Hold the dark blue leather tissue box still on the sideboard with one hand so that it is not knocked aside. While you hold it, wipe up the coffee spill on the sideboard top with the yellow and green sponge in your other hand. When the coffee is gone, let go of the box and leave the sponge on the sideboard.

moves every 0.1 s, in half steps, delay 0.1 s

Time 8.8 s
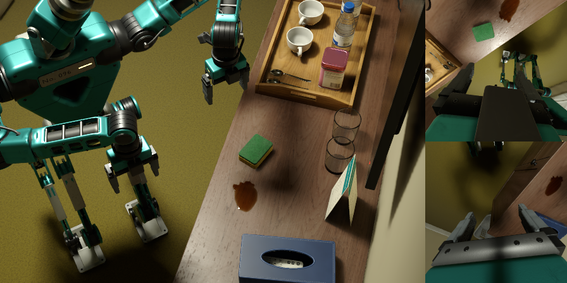C555 R446832455500600500588500547094e373788450 L502826519500600500412500453094e505781592

hold
R500504500 L500504500
R500514500e500514500 L500514500e500514500
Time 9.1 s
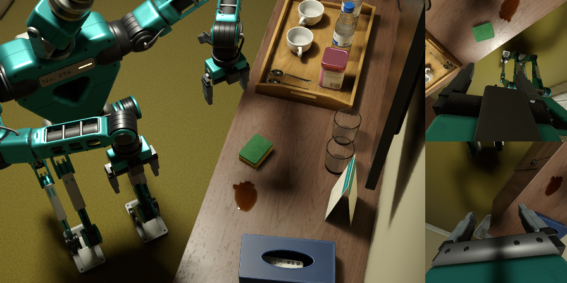C555 R446832455500600500588500547094e373788450 L502826519500600500412500453094e505781592

R500530500e500530500 L500530500e500530500
R500542500e500542500 L500542500e500540500
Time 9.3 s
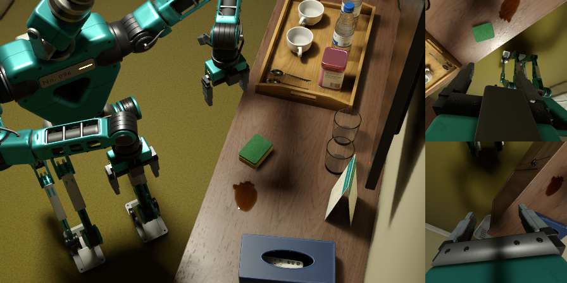C555 R446836455500600500588500547094e373791450 L502830519500600500412500453094e505785592

R500550500e499546498 L500550500e502546499
R500550500e499544498 L500550500e502546499
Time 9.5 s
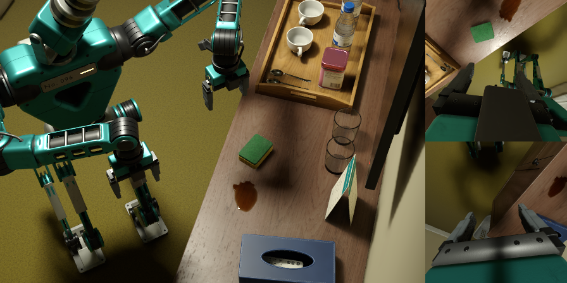C555 R446840455500600500588500547094e373794450 L502834519500600500412500453094e505787592

R500544500e500542500 L500544500e500542500
R500540500e500542500 L500540500e500540500
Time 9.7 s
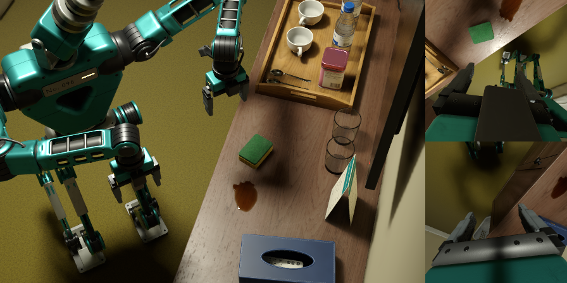C555 R446845455500600500588500547094e373799450 L502839519500600500412500453094e505792592

R500538500e500540500 L500538500e500540500
R500538500e500538500 L500538500e500540500
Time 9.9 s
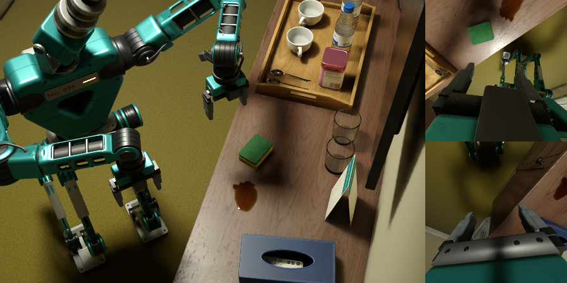C555 R446850455500600500588500547094e373804450 L502844519500600500412500453094e505797592

R500538500e500538500 L500538500e500540500
R500538500e500538500 L500538500e500538500
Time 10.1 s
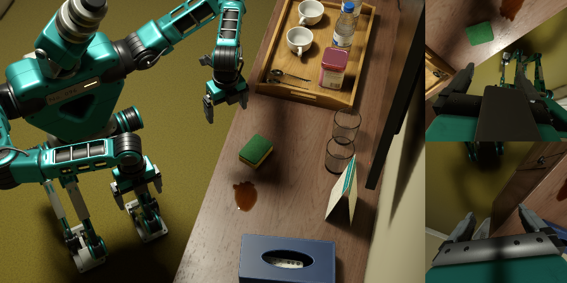C555 R446854455500600500588500547094e373808450 L502848519500600500412500453094e505801592

R500538500e500538500 L500536500e500536500
R500536500e500536500 L500534500e498536501
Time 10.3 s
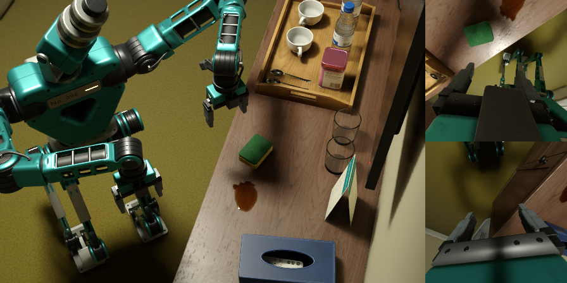C555 R446858455500600500588500547094e373812450 L502852519500600500412500453094e505805592

R500526500e501534504 L500528500e497534499
R500512500e501520504 L500514500e497520499
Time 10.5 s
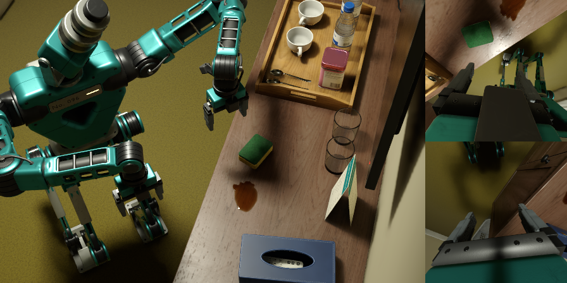C555 R446862455500600500588500547094e373816450 L502856519500600500412500453094e505809592

hold
R500500500
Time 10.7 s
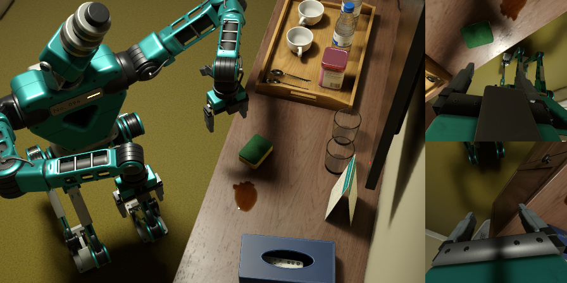C555 R446863455500600500588500547094e373819450 L502857519500600500412500453094e504812592

hold
hold
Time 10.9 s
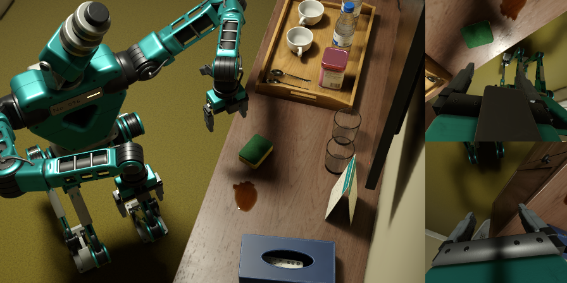C555 R446863455500600500588500547094e373819450 L502857519500600500412500453094e504812592

R515500495497518492460 L506506500498508501500
R532498489496536482460 L512508498497518503500
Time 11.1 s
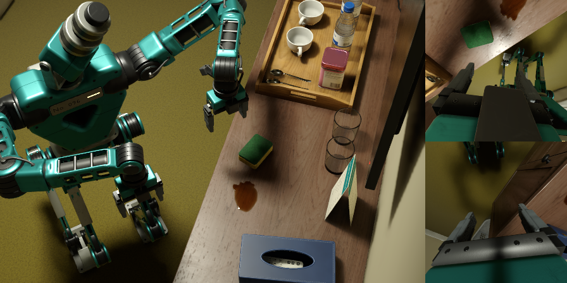C555 R447863455502600499591499542094e373819450 L503857519500600499411500455094e505813592

R547498484497550473460 L518512498497524503500
R557496481498556469500 L521514499496528501500
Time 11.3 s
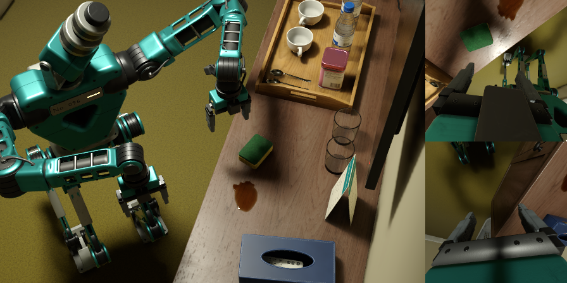C555 R451863454508600497595493530089e373819450 L504858518499600498408498461094e505814592

R561496479502558468460 L523516499496528501500
R563494481504558467460 L525516498494528502500
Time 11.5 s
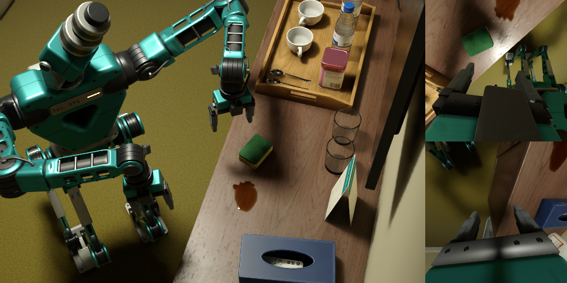C555 R457862451519598494598481509071e373819450 L506860518498600497404497472094e506816593

R562494479507558466460 L522516497494528502500
R562494479511556465460 L523516499494528502500
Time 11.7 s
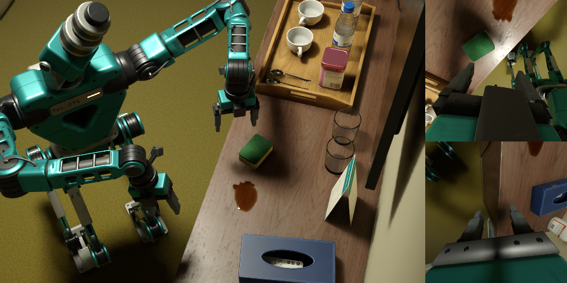C555 R466861449532594490592466481048e375820451 L509862518496600495401496485094e508820593

R561494479513554464460 L523516499494528502500
R561494481517554463461 L523516499496528501500
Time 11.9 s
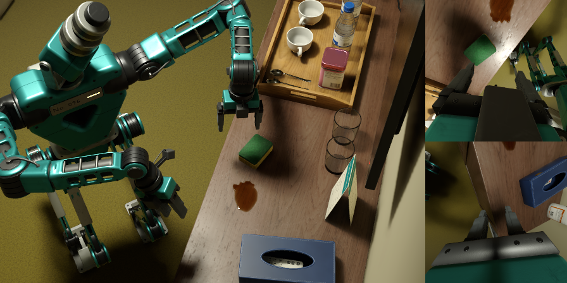C555 R473861446542590487581456461030e376821451 L512863518495600493400494496094e508823594

R561494479519552462500 L522518497496528499500
R560496477522550461500 L520518497494528500500
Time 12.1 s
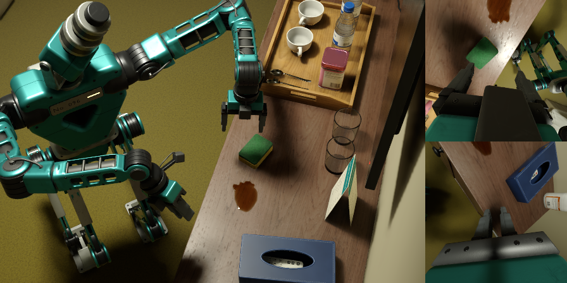C555 R479860444552584484564449443012e378822451 L515865518494600492400494507094e509825594

R561496481524548460500 L520518497494530500500
R561496479526546459500 L520518497494528500500
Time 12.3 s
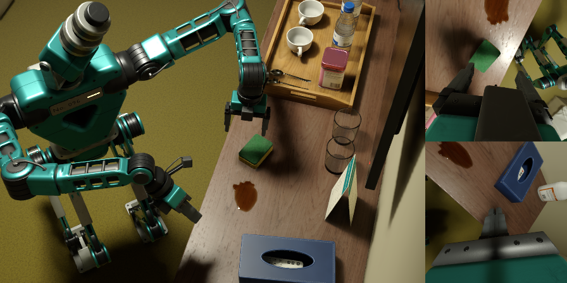C555 R484860443559579482550447431000e378823451 L516867518493599491401494515094e509826594

R561498479530544458500 L520518497494528500500
R559498480532540457500 L519520500494528500500
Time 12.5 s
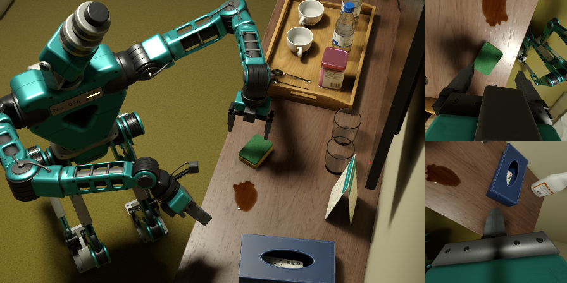C555 R491859440567571479529450419000e380825452 L518869517492599489404495526094e510828594

R557500481534538457500 L518520498494528500500
R559502482536536456500 L516522499492528501500
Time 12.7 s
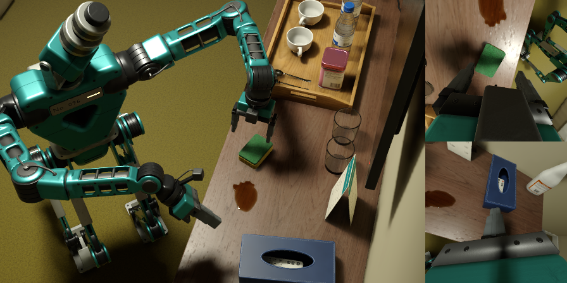C555 R498859438574563477508458410000e383828452 L521871517490599488407495536094e510830595

R557508481538534455500 L516524499491528499500
R553512482540530455500 L514522497493526498500
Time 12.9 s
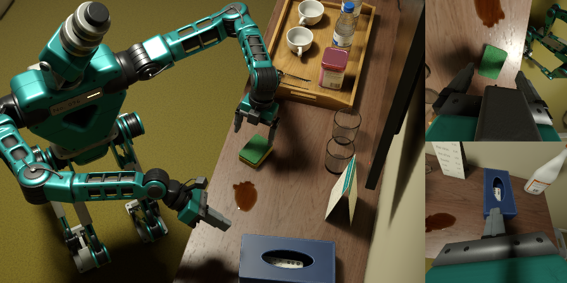C555 R506860436582551475486475404000e387834454 L523874517489598485413497549094e510834595

R542512486535522461500e525536511 L509518497495522498500
R530512490528516469500 L506516498496518499500
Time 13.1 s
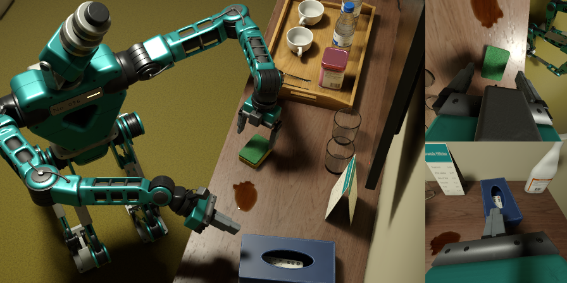C555 R510861435586544474477488403000e389837455 L524876517488598485416499555094e511834595

R515506495516510484500
L500502500498504501500
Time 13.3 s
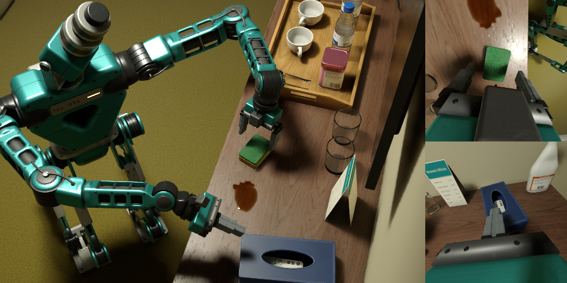C555 R513862434589538473471500404000e391841456 L524878517487598484420499560094e511835595

R500500500
hold
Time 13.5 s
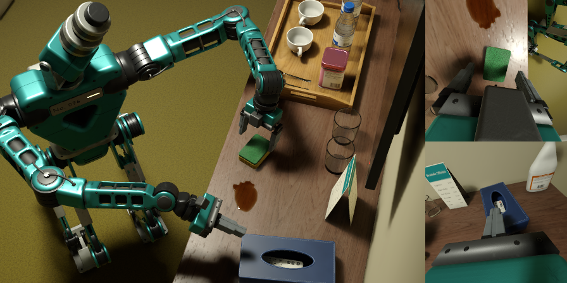C555 R513862434589538473470501404000e391841456 L524877517487598483420500561094e511836596

R502504499 L500504500
R510514499 L498518501
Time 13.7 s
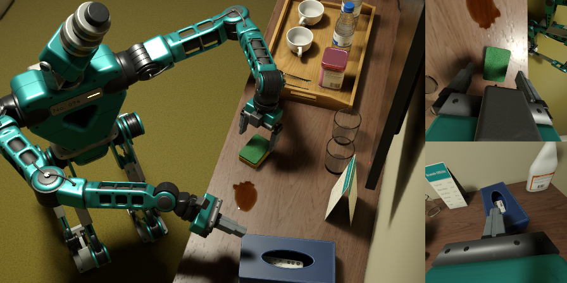C555 R513862434588538473470500404000e391841456 L524878517487598483420500561094e511836596

R520530497 L496536499
R524546496 L497550497
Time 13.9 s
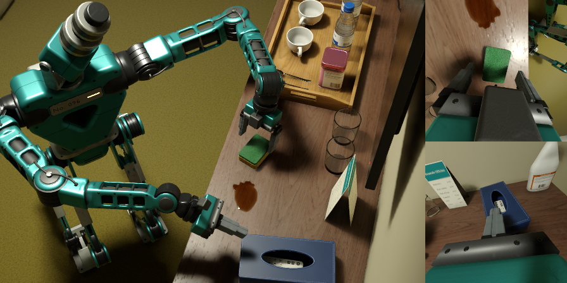C555 R515864434589538473471500404000e392842457 L524880517487598483420500561094e511837596

R520552497 L497554497500498500460
R512544498 L497546499500498500460
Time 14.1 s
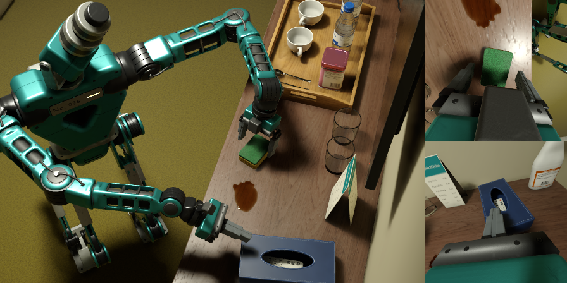C555 R517870433588538473471500404000e395845460 L524886516487598483420500560094e511839596

R506530500 L497532499500500500460
R502514499 L500516500500500500460
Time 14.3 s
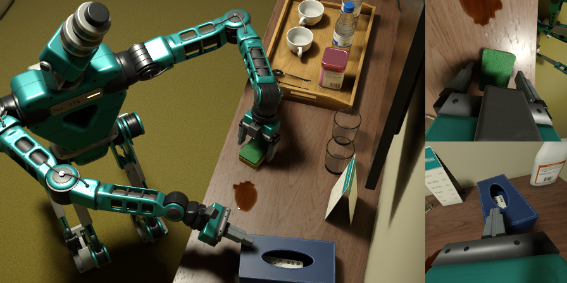C555 R518874433588538473471500404000e397848462 L523891516487598483420500560088e511840596

L500504500500500500460
L500500500500500500460
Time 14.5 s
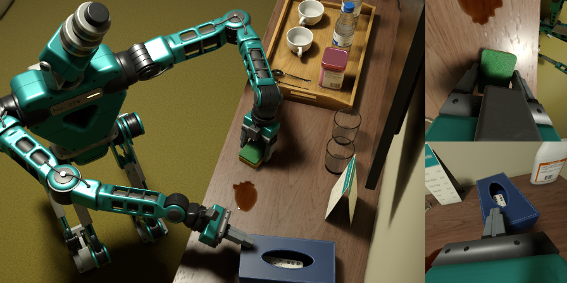C555 R518875433589538473470500404000e398849463 L523892516487598483420500560070e511841596

L500500500500500500466
R500500500 L500500500
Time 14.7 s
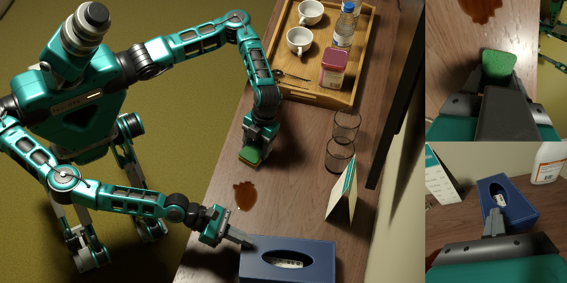C555 R518875433589538473470500404000e398849463 L523892516487598483420500560053e511841596

hold
hold
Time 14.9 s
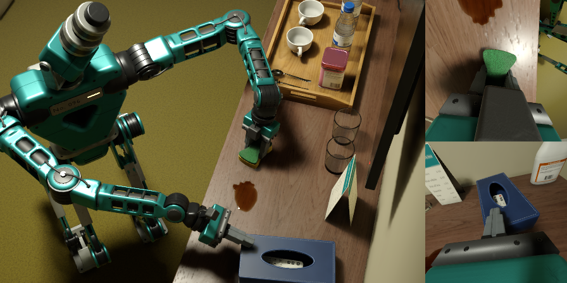C555 R518875433589538473470500404000e398849463 L523892516487598483420500560036e511841596

hold
hold
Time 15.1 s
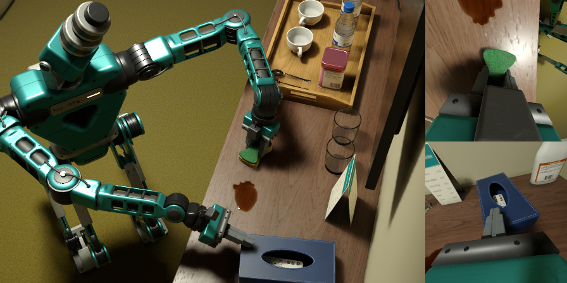C555 R518875433589538473470500404000e398849463 L523892516487598483420500560034e511841596

R500502500 L500502500500500500497
R500504500
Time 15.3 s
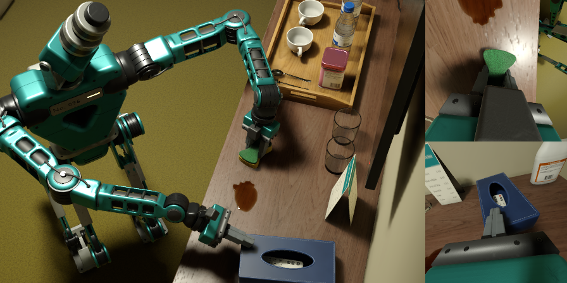C555 R518875433589538473470500404000e398849463 L523892516487598483420500560034e511841596

R500506500
hold
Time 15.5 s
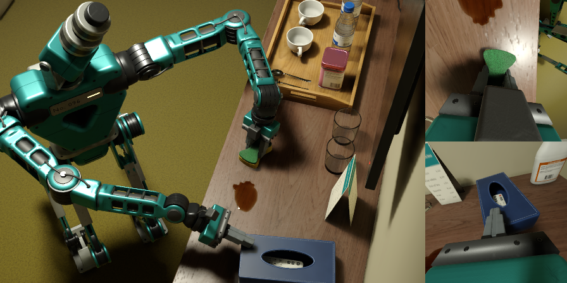C555 R518876433589538473470500404000e398849463 L523891516487598483420500560034e511841596

R500504500
hold
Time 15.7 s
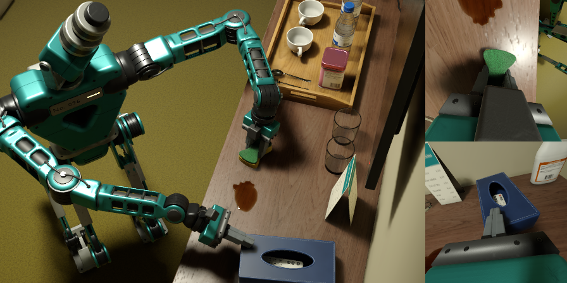C555 R518876433589538473470500404000e398849463 L523891516487598483420500560034e511841596

hold
L497484491
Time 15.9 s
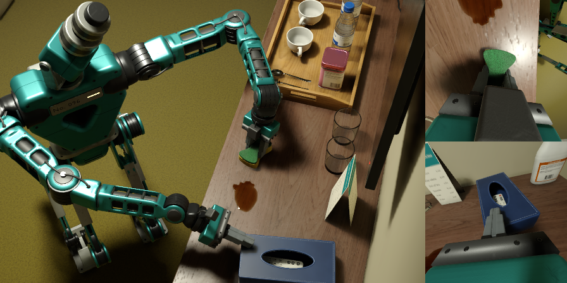C555 R518876433589537473471500404000e398850463 L523891516487598483420500560034e511841596

R500506500 L494464477500498500500
L489454455500496500500
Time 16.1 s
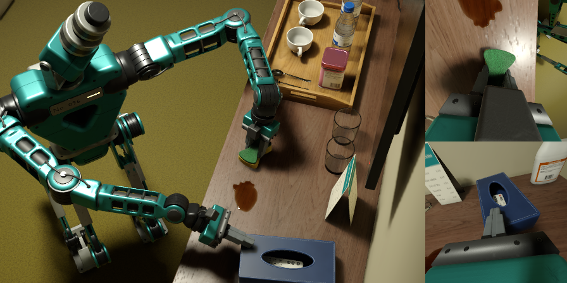C555 R518876433589537473471500404000e398850463 L523889515487598483420500560034e511839596

L484458434500496500500e500412439
L479474419500496500500
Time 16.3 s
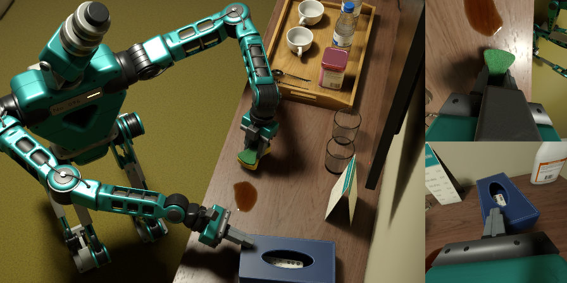C555 R518876433589537473471500404000e398850463 L522884509488598483419500558034e511830592

R500508500 L477494413500496500500
L477512413500494500500
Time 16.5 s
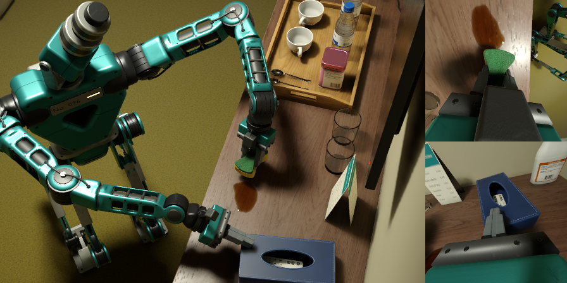C555 R518876433589537473471500404000e398850463 L519882500488598483418500557034e511821583

R500506500 L478524417
L484536434498496501500
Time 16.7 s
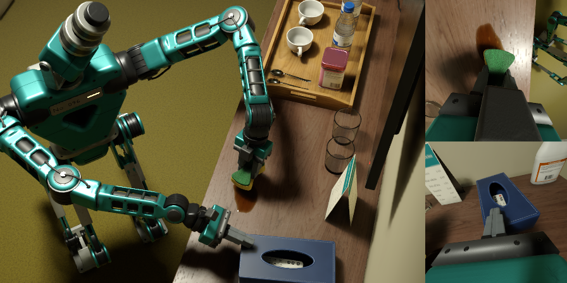C555 R518876433589537473471500404000e398850463 L516884490488598484417499556034e511815573

L489542455498496501500
L495538474497496499500
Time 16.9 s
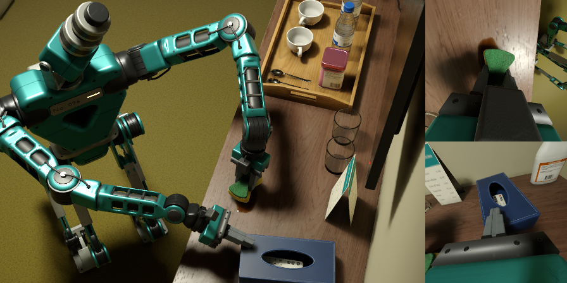C555 R518876433589537473471500404000e398850463 L515888484488598483416499555034e510814564

L499528485499496498500
L500516494500498500500
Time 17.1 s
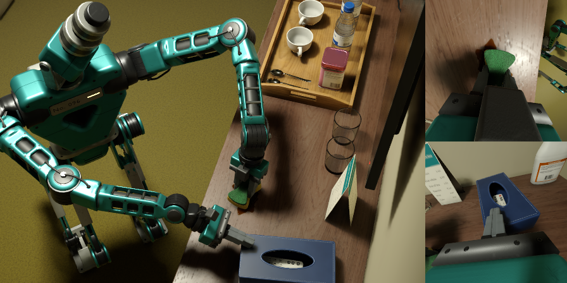C555 R518876433589537473470500404000e398850463 L514892481489598483415500553034e510815560

R500508500
hold
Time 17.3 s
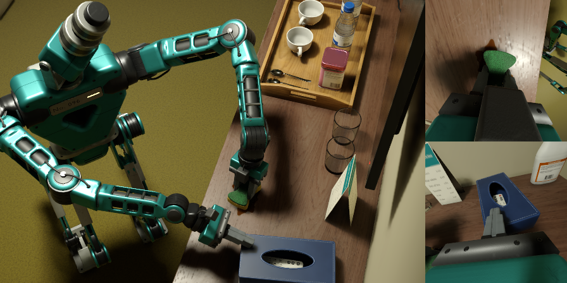C555 R518876433589537473470500404000e398850463 L514892481489598483415500553034e510815559

hold
L501508508
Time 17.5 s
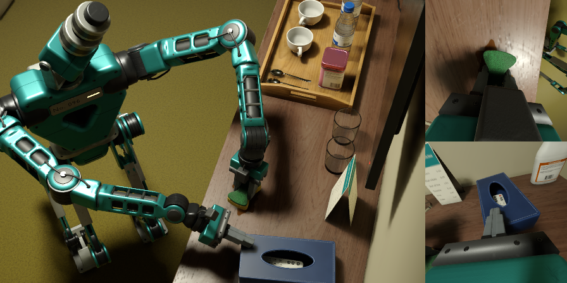C555 R518876433589537473471500404000e398850463 L514892481489598482415500553034e510815559

L496506514
L485506511
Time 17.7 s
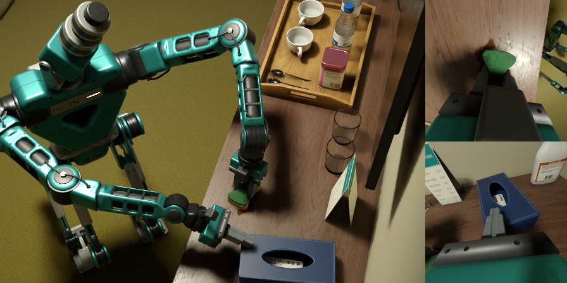C555 R518876433589537473471500404000e398850463 L514892481489598482415500553034e510815560

L473506503
L482506483
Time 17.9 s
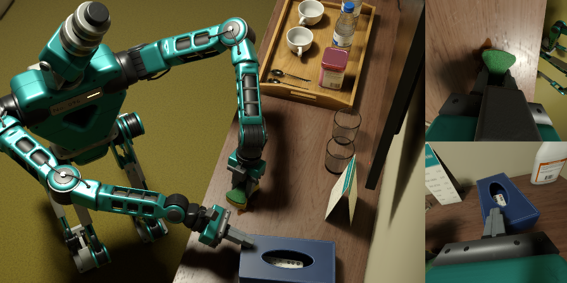C555 R518876433589537473471500404000e398850463 L512892482489598482415500553034e510815561

L497506465
L517506463
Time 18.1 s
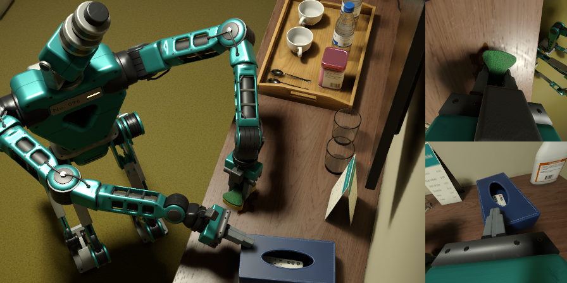C555 R518876433589537473471500404000e398850463 L510892480489598482415500553034e510814559

L534504469
L547504484
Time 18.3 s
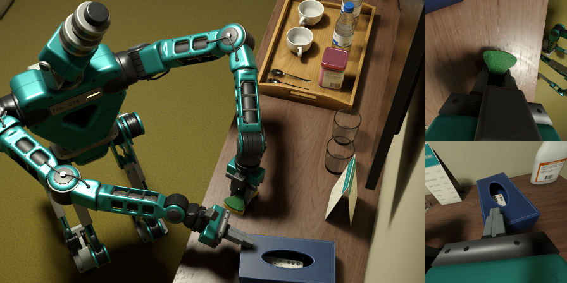C555 R518876433589537473471500404000e398850463 L513892476489598483415500553034e510815555

L552506497
L544506517
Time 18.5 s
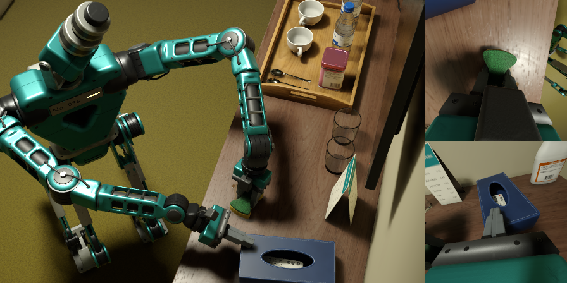C555 R518876433589537473471500404000e398850463 L517892474488598482415499553034e510816553

L531506536
L514506548
